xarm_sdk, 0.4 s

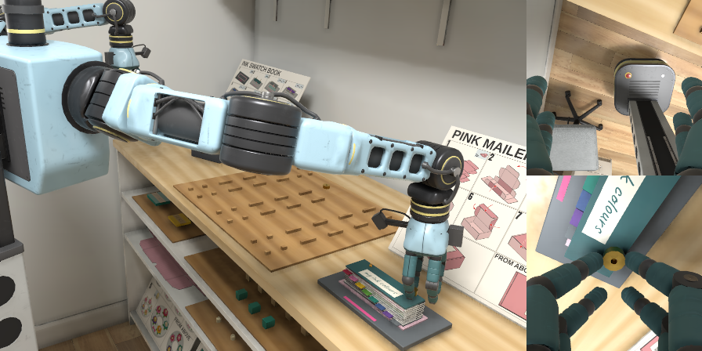R 336 -667 66, 2 -8 -100, 98 19 0, 17, tips 18 -17 131, 19 17 132, -19 14 131, -19 -15 131. L 416 222 237, 0 0 -100, 0 -100 0, 112, tips 19 66 131, 19 -66 131, -19 -66 131, -19 66 131. Base. Camera -401 -877 538, 74 56 -36, 62 -79 4
right.set_servo_cartesian([336.5, -666.6, 66.3, 179.9, 4.7, 100.7])
right.set_gripper_position(132)
right.move_thumb(18.2, -16.8, 131.1)
right.move_index(18.6, 16.7, 131.7)
right.move_middle(-18.6, 14.4, 131.1)
right.move_ring(-18.6, -14.7, 131.0)
left.set_servo_cartesian([415.5, 222.0, 237.1, -180.0, 0.1, 0.0])
left.set_gripper_position(850)
left.move_thumb(18.6, 66.1, 131.0)
left.move_index(18.6, -66.1, 131.0)
left.move_middle(-18.6, -66.1, 131.0)
left.move_ring(-18.6, 66.1, 131.0)
base.move(0.0, 0.0, 0.0)

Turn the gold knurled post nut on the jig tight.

right.set_servo_cartesian([331.1, -667.0, 66.1, 180.0, 4.5, 82.5])
right.set_gripper_position(4)
right.move_thumb(18.2, -7.8, 127.0)
right.move_index(18.6, 1.6, 125.8)
right.move_middle(-18.6, 1.9, 126.0)
right.move_ring(-18.6, -1.9, 125.8)
left.set_servo_cartesian([415.7, 221.9, 237.1, -180.0, 0.1, 0.0])
base.move(-0.1, -0.1, 0.0)
